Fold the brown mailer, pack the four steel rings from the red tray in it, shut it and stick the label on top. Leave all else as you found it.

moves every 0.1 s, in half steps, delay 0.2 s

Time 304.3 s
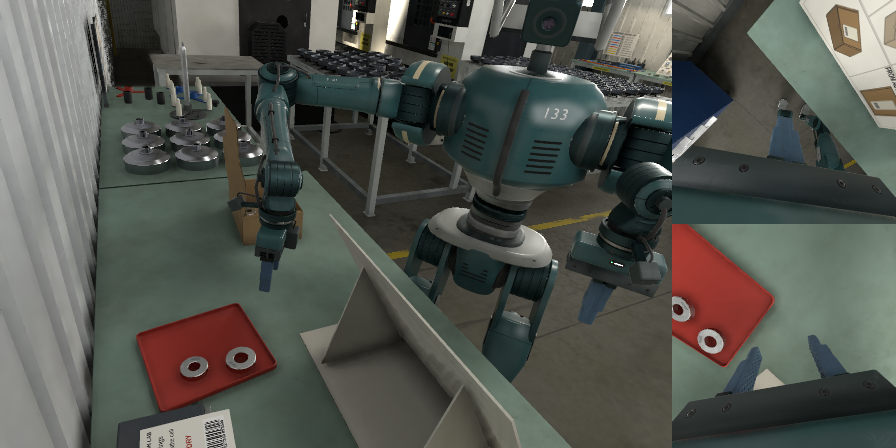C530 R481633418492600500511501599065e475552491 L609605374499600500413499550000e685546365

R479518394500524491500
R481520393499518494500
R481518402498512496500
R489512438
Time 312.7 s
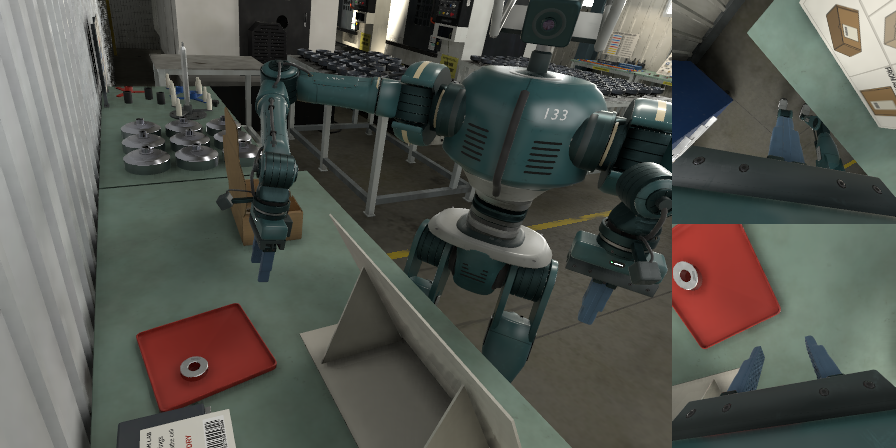C530 R475632422486599495464500593058e476552499 L610605374499600500413499550000e685546365

R459516404495498507500
R458516405495500507500e517510410
R458514405496500509500
R458514405497500508500
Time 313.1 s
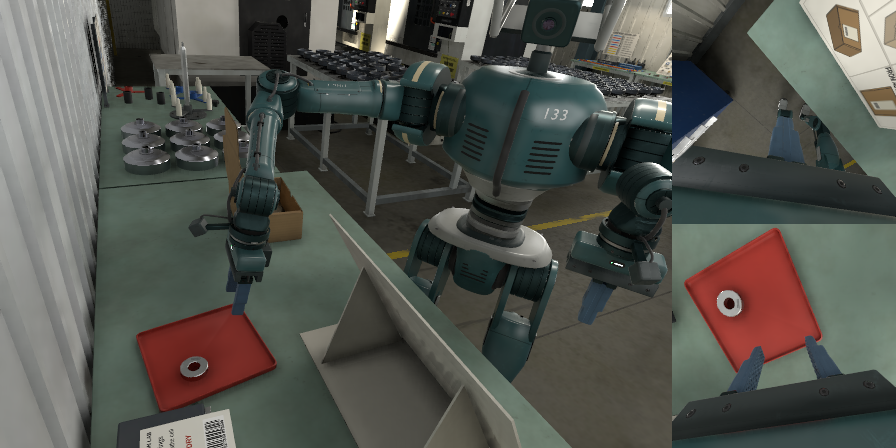C530 R467635401481598493464500593058e477554478 L609605374499600500413499550000e685546365

R457516407498500505500
R460514413
R473510444
hold
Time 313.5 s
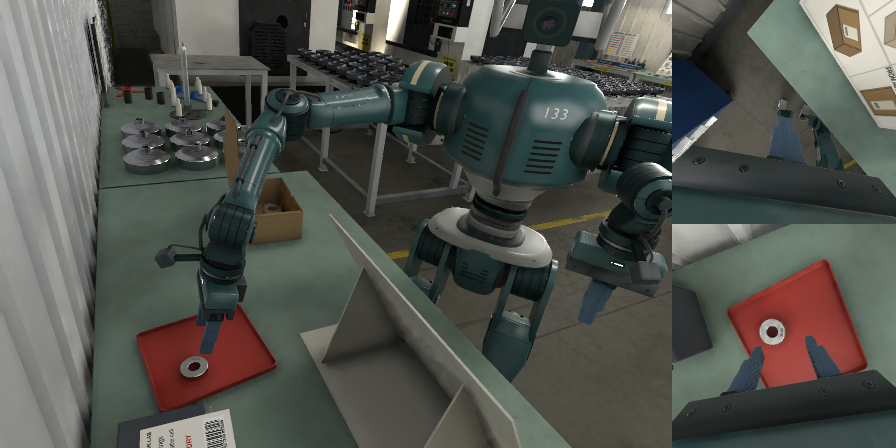C530 R459638383477597491464500593058e484559458 L610605374499600500413499550000e685546365

hold
hold
R498500501498500501500
hold
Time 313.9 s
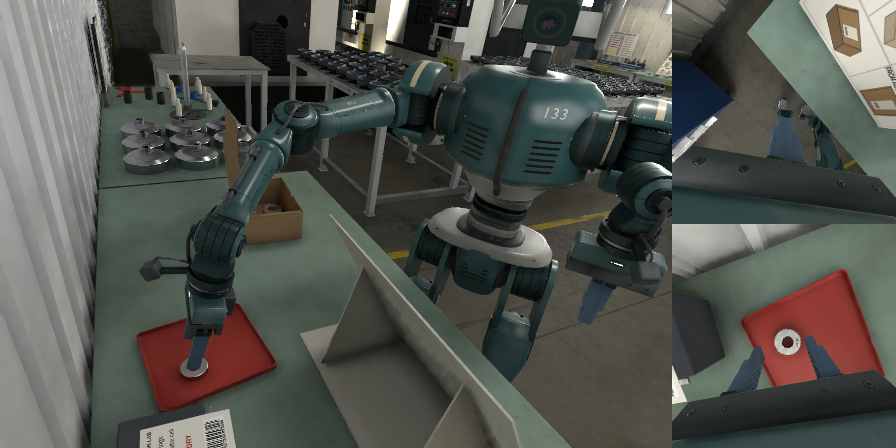C530 R456639376477597491464500593058e489562450 L609605374499600500413499550000e685546365

R501512502
R503540505
R505556506
R502546504
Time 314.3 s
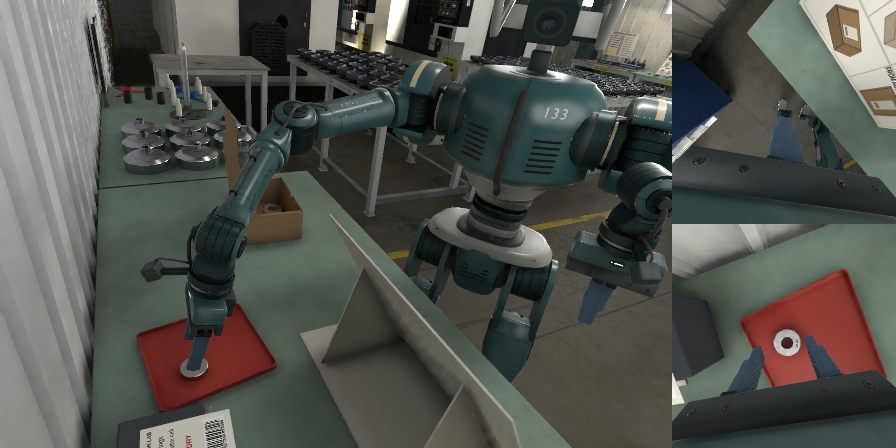C530 R456641376476597490464500593058e488563450 L610605374499600500413499550000e685546365

R500524500
R500512500e504500491
Re502496495
hold
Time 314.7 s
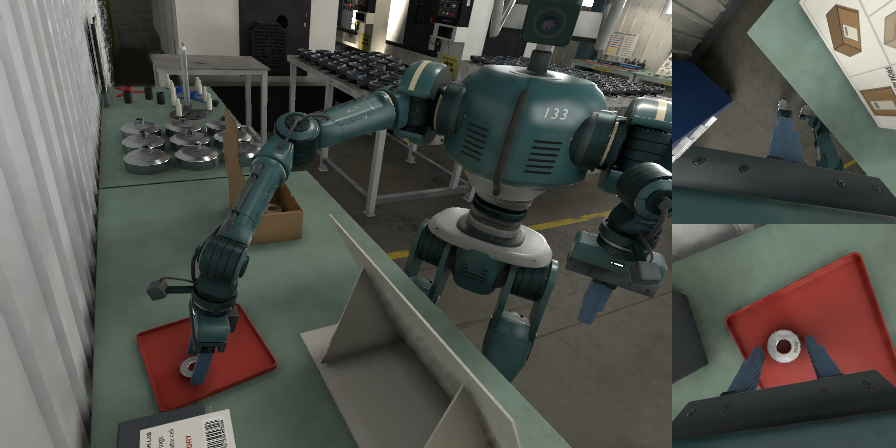C530 R457650377476597491464500593058e490568449 L609605374499600500413499550000e685546365

R501502502
hold
R500500500501500502477
hold
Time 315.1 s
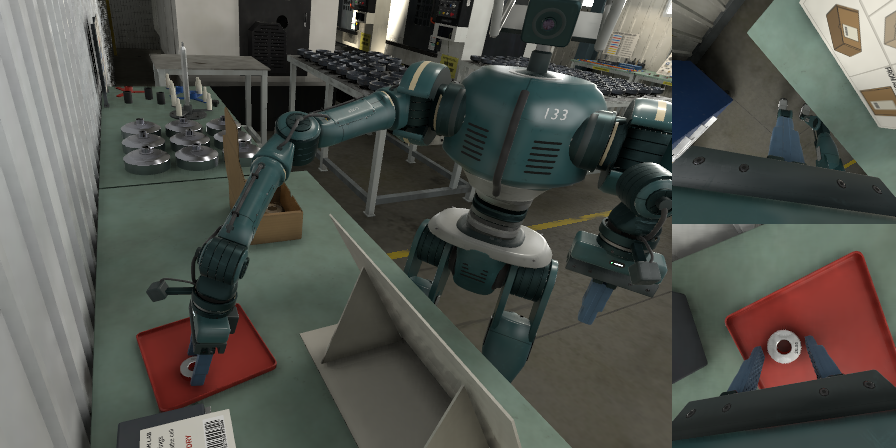C530 R457650377476597490464500593058e490567449 L609605374499600500413499550000e685546365

R500500500500500500500
hold
hold
hold
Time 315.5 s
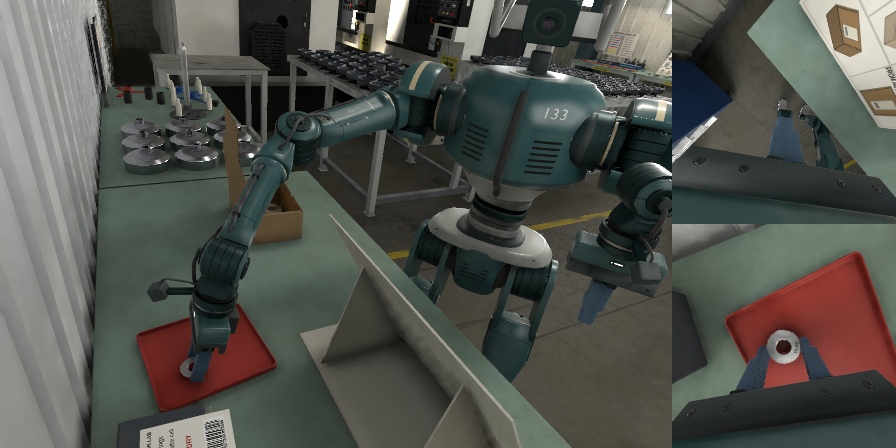C530 R457650377476597491464500593043e490567449 L610605374499600500413499550000e685546365

R500492500
R500472500
R503448510
R514432531
R524436555
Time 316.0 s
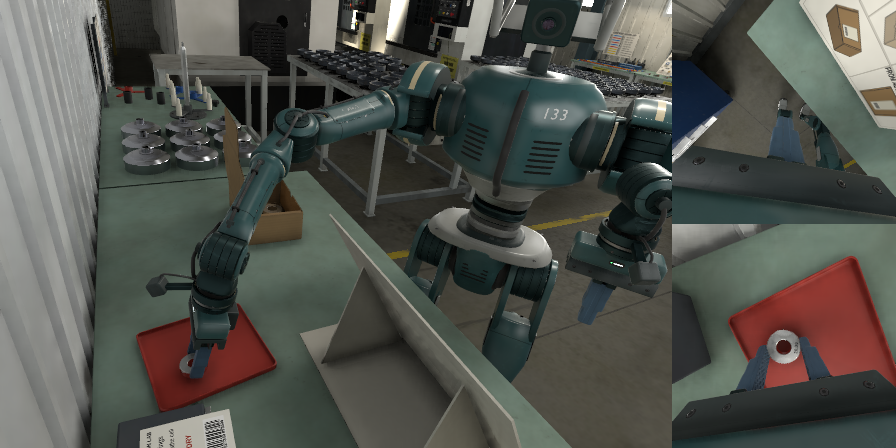C530 R457646377476597491464500593043e489566449 L609605374499600500413499550000e685546365

R534458579e457454587
R540478594e462466596
R541484601e472474598
R541486601e479484594
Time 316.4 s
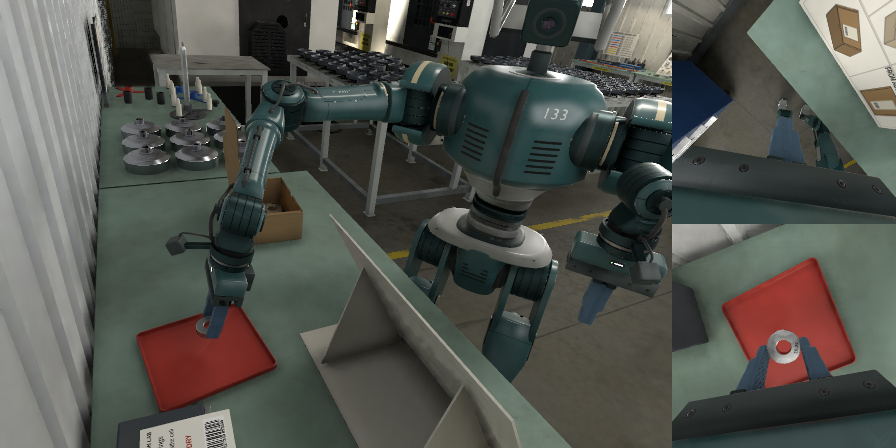C530 R462635390475596490464500593043e481556464 L609605374499600500413499550000e685546365

R543488601e486488595
R542488600e492496594
R542488600e499498598
R540488599e505502597
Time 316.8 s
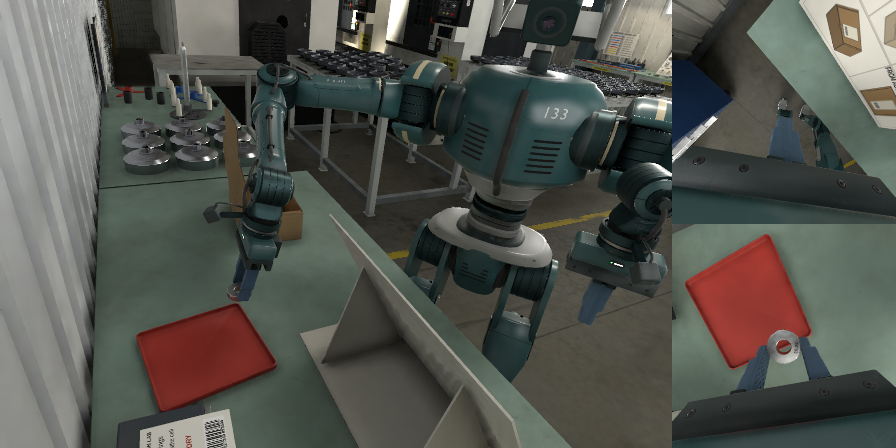C530 R471632412476596490464500593043e476552485 L609605374499600500413499550000e685546365

R541488601e512510597
R539488602e521512602
R535490603
R525488604
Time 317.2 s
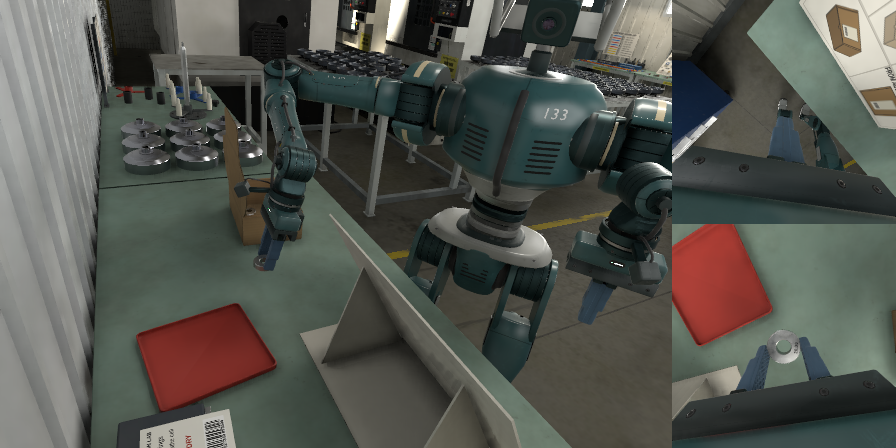C530 R479629433476596490464501593043e477552506 L609605374499600500413499550000e685546365

R509488605
R494490607
R479492603e586530615
R466492601
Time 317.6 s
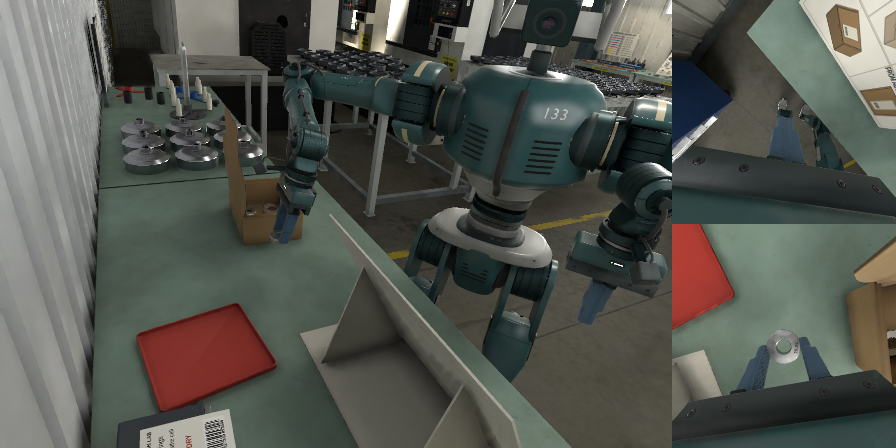C530 R483626453476597490464501593043e486557531 L609605374499600500413499550000e685546365

R459496600
R452500599e588514565
R447504595
R444504592
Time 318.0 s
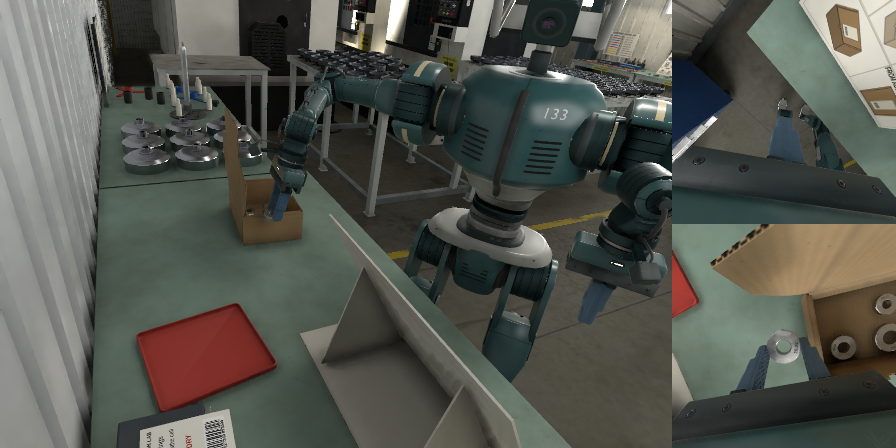C530 R477625474476597490464501593043e505562553 L609605374499600500413499550000e685546365

R441506591e552502527
R452506572
R475502538
hold
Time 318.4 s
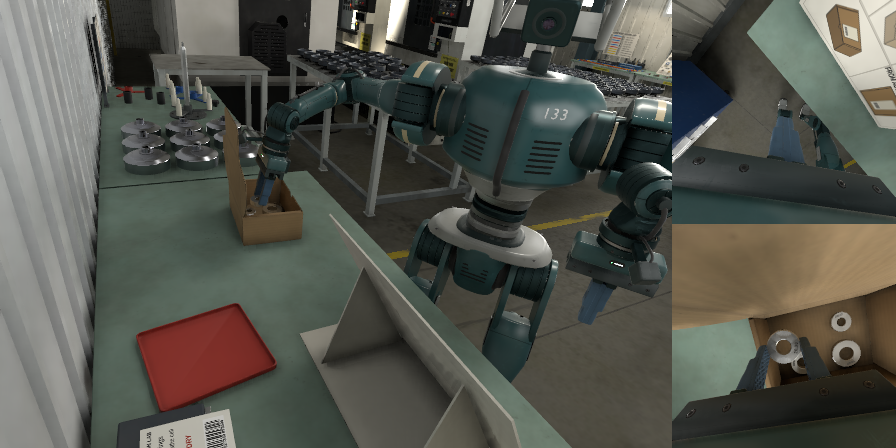C530 R464626496477597490464501593043e520563562 L610605374499600500413499550000e685546365

hold
hold
hold
R499540498
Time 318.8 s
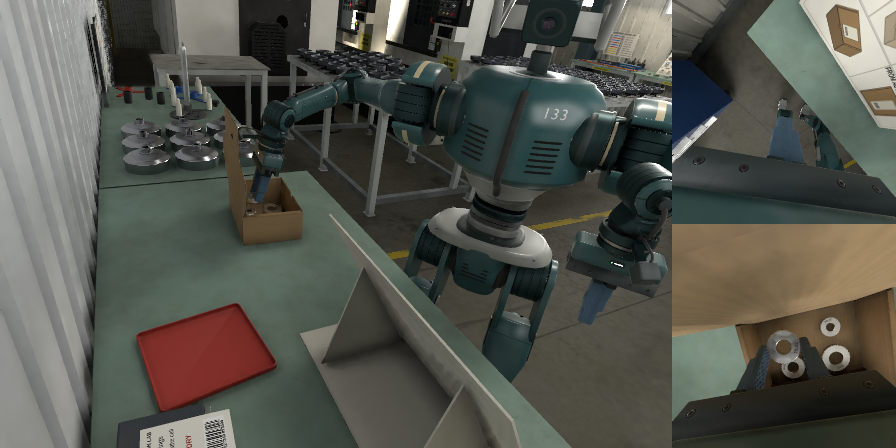C530 R462626499476597491464500593043e522563563 L610605374499600500413499550000e685546365

R499580498e484510490
R497598499e480518488
R497592499
R500568500
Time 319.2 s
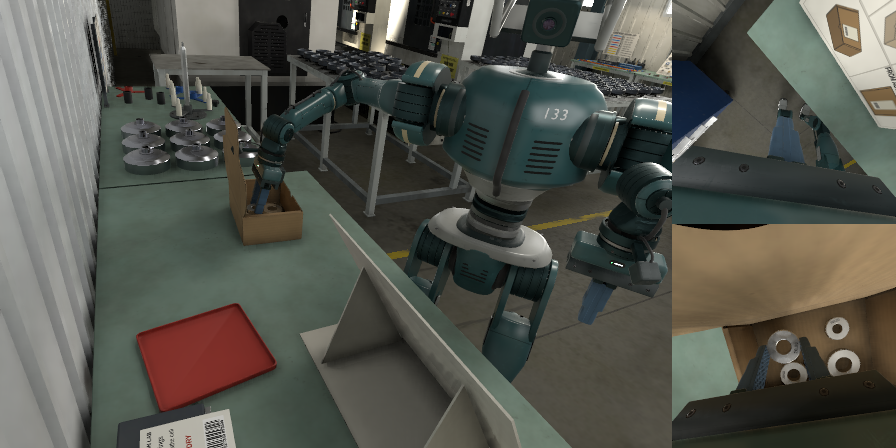C530 R462637499476597491464500593043e520564562 L609605374499600500413499550000e685546365

R502536499
R502514499
R500506500500500500511
hold
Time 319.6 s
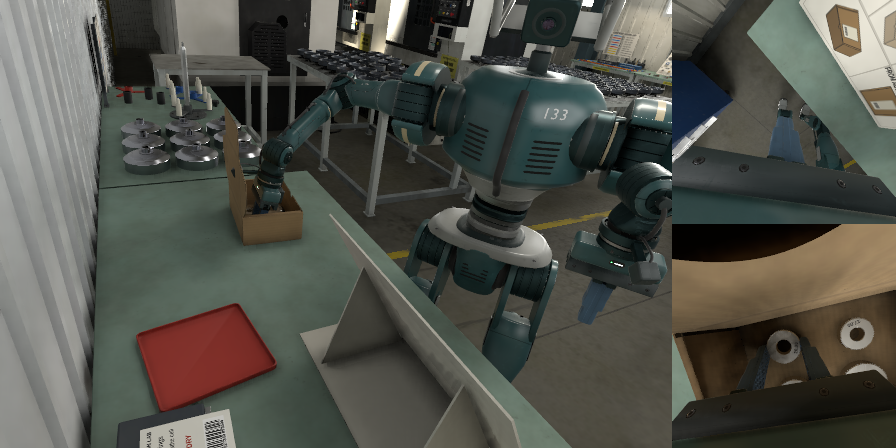C530 R462649499476597491464500593043e516566559 L610605374499600500413499550000e685546365

hold
R500500500
R503492501
R503454501e520494512
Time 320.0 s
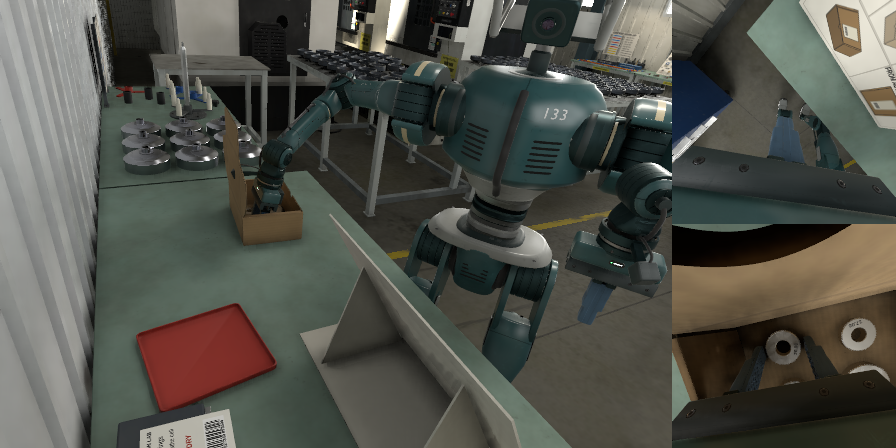C530 R462650499476597491464500593054e515566559 L609605374499600500413499550000e685546365

R504414503e529488517
R506396504e532484519
R510398506501500497500e525482514
R529416521506500486500e522484511
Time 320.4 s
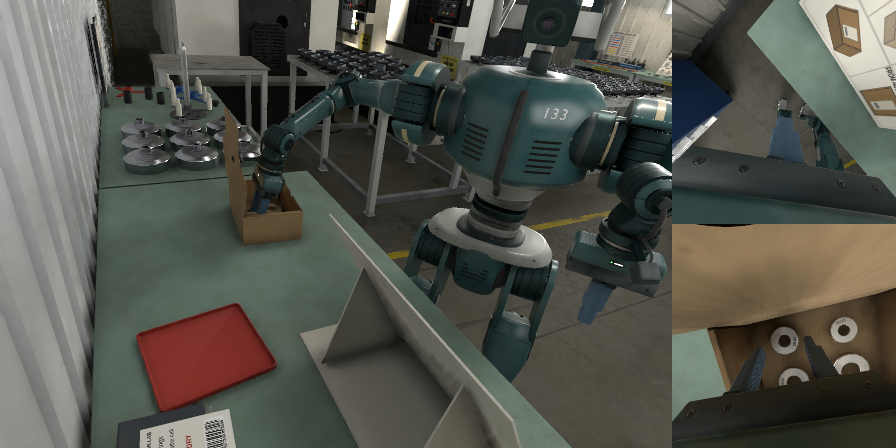C530 R462638499476597491464500593054e519565561 L609605374499600500413499550000e685546365

R545442535510500475500
R537468528508500480500
hold
R501500502501500497500
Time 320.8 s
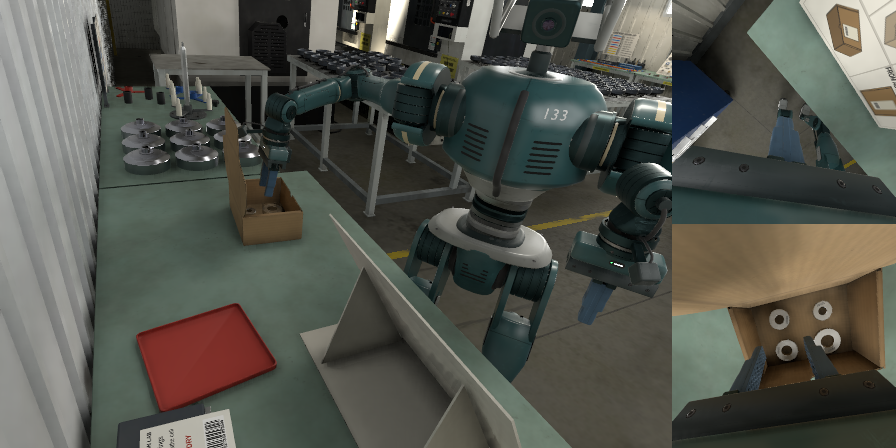C530 R469622504487599495464500593054e524561564 L610605374499600500413499550000e685546365

hold
R500500500
hold
B499498498
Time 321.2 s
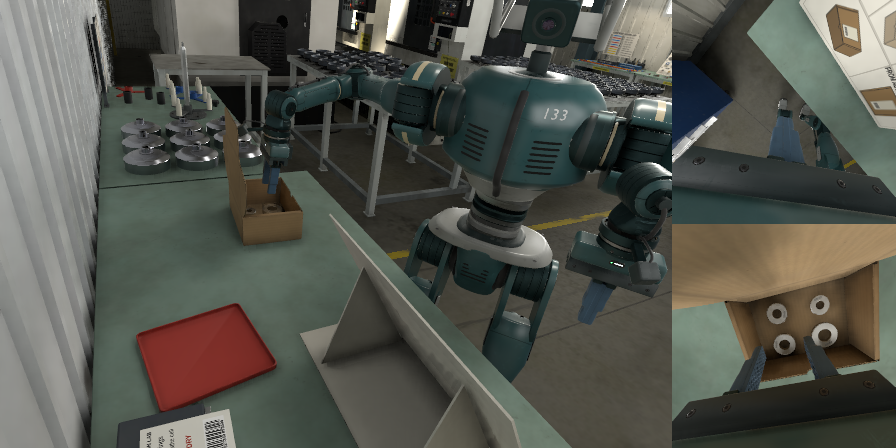C530 R469622505489599495464500593054e524560564 L609605374499600500413499550000e685546365

B498494494
B496490489
B495487484
B494484480
B492480476
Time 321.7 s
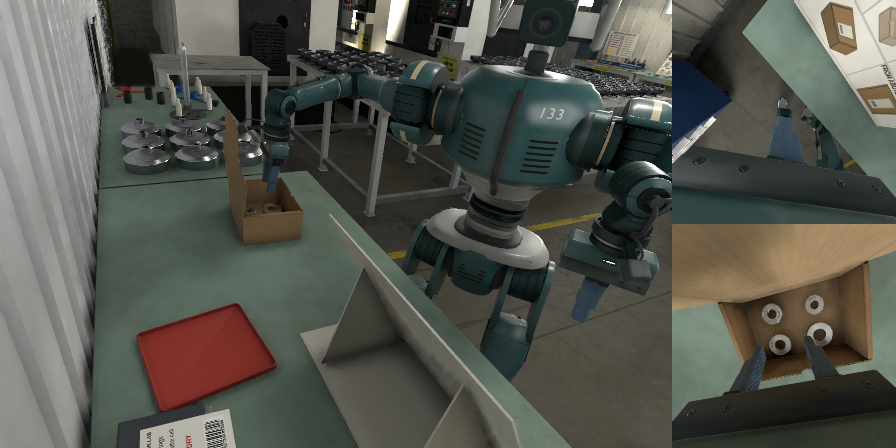C530 R468622509488599496466500594054e524560567 L606605376499600500414499551000e681546366

B491476472
B489473468
B488471465
B487469462
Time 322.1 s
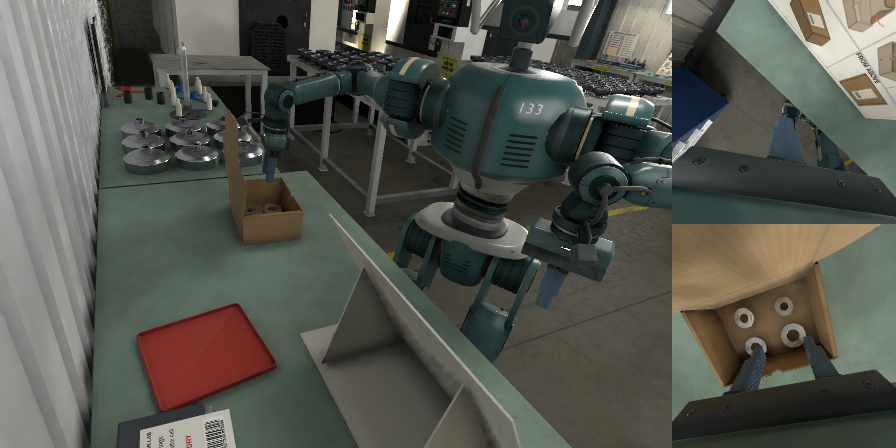C530 R466622525488599496473500596054e526560580 L594605383499600500418499557000e668546368

B486467460
B486465458
B485464456
B484462454
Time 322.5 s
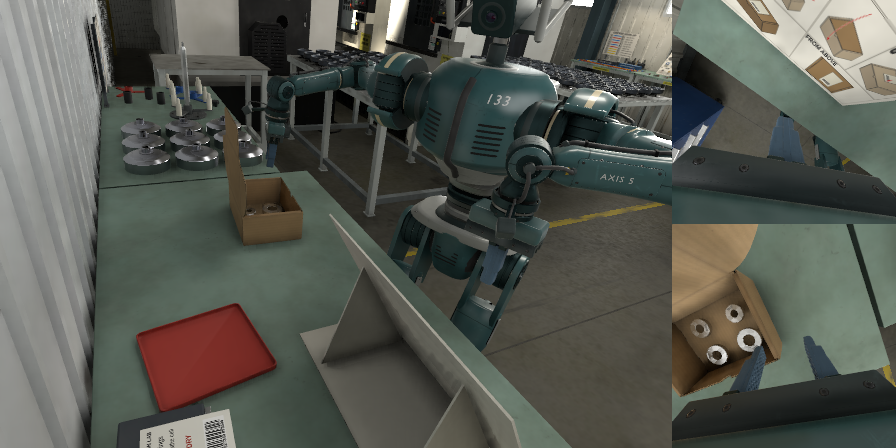C530 R464622549488599497482500598054e529560600 L578605395499600500424499565000e647546374

B484462454
B484462454
B484461453
B484462454
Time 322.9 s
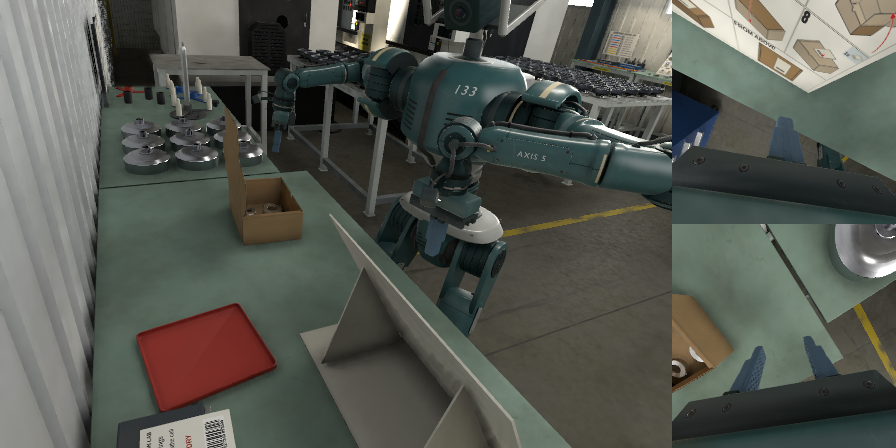C530 R465622581488599499495500600054e537560624 L557605414499600500433499574000e623546383

B485463455
B485464457
B486466459
B487468461
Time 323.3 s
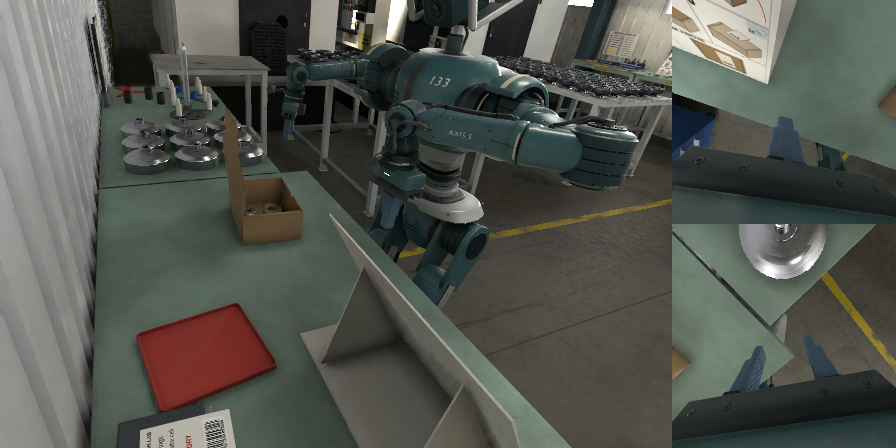C530 R471622618488599501511501599054e548560647 L537605439500600500445499584000e600546397

B488470463
B489472467
B490475471
B491479474
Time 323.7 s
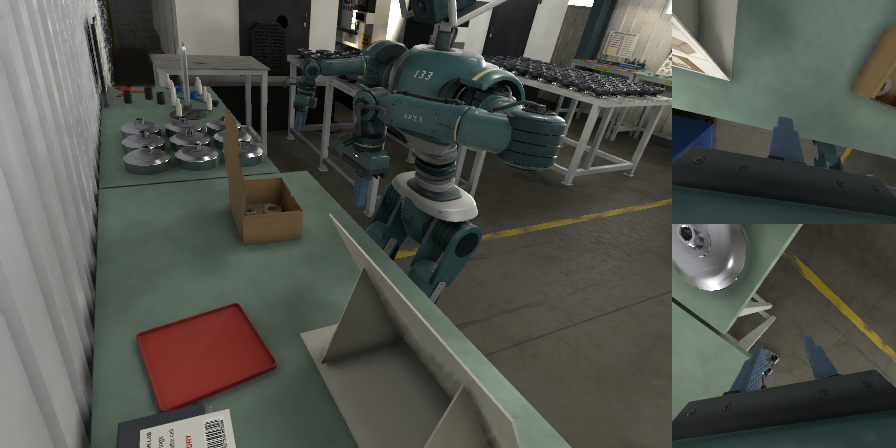C530 R479622643488599502521501598054e559560665 L525605457500600500454499589000e581546410

B493482478
B495486483
B496489487
B497493491
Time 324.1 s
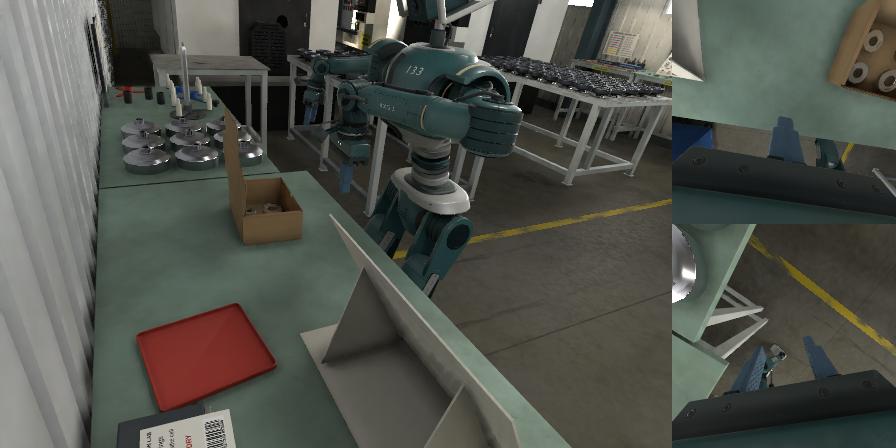C530 R488622664488599503530501595054e568560676 L517605474500600500463499593000e570546421

hold
hold
hold
hold
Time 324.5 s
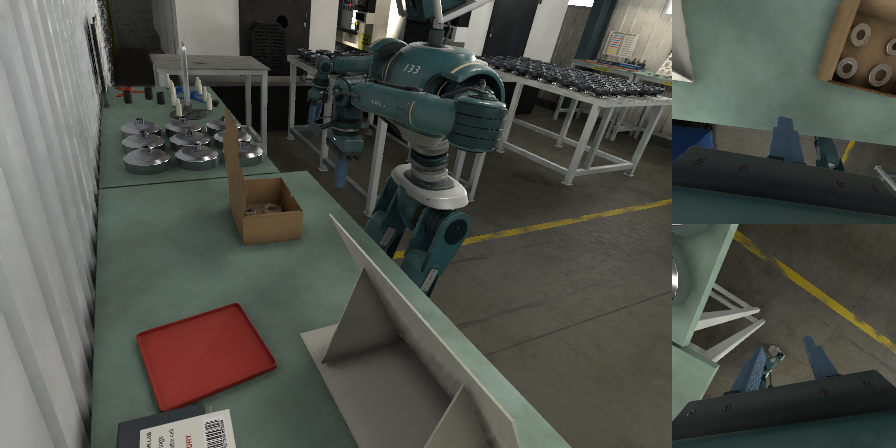C530 R491622670488599504533501594054e572560680 L515605480500600500465499594000e567546425

hold
hold
hold
R483490458497478497480 L500454500507500503500
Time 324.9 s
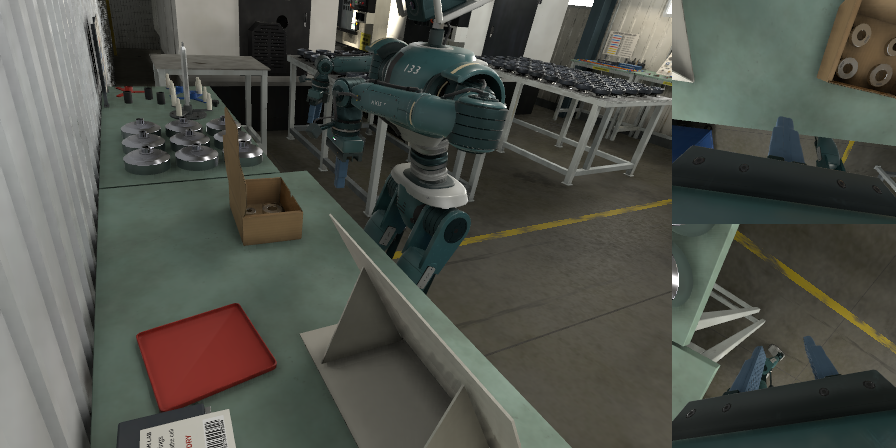C530 R491622669488599504533500595054e572560680 L515605479499600501465499594000e567546424

R467478419496458494500 L495408502515500506500
R459474400494448493500e422498519 L475396509518500508500
R461474403493448495500 L453410519519500506500
R459474402491448496500 L429426529519500506500
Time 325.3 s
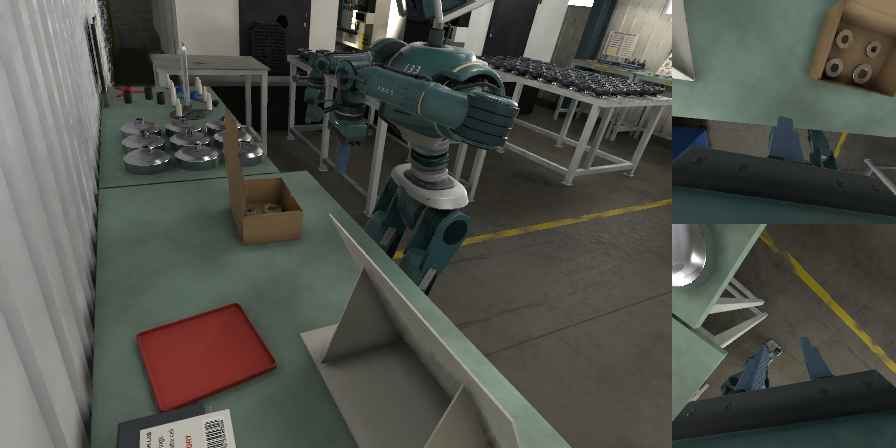C530 R487619658491600500513502599041e565559682 L514593480496600508465492593000e570544424

R461476403491450496500 L414444533519500506500
R461474403490450498500 L406456537521500507500e439480526
R461474403489450500500 L404460538520498509500
R461474403489450500500 L404462538518498510500
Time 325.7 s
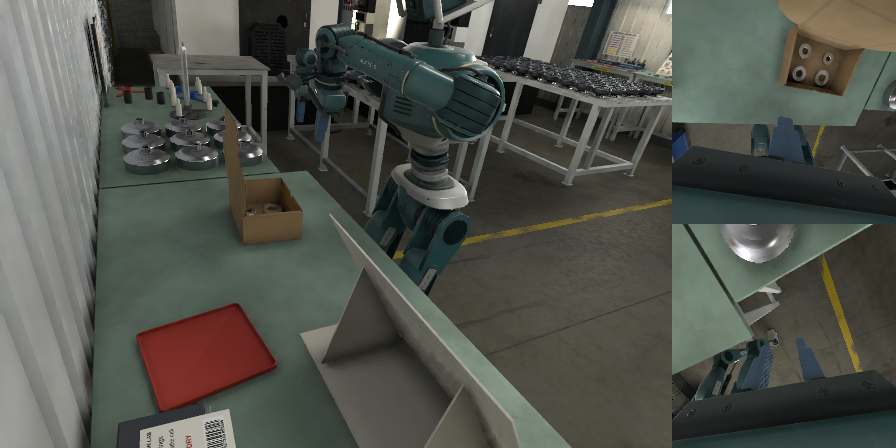C530 R478613637496599491476508597034e546558684 L498578486492597522466477591000e562539427

R461474403488450502500 L404464538518500508500
R459474400488448503500 L399466538518500508500
R459474400488448503500 L399472540520500509500
R461474403487450505500 L399484540520500509500
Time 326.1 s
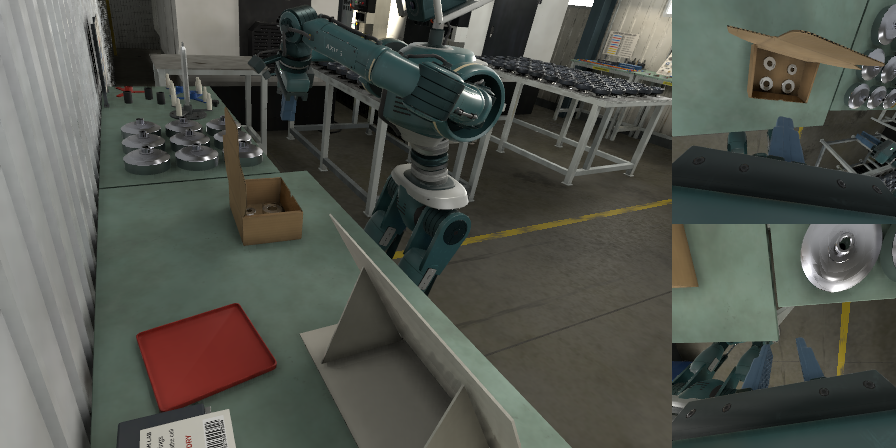C530 R471609619500599483446514583034e525556681 L480571493488593534467464587000e548537434

R460476405486452507500 L399500538518498508500
R460478405486452507500e420480447 L399510540518498510500e440516555
R457478402486450507500e423478441 L406518538518498510500e444518555
R453480404485452509500 L441514523
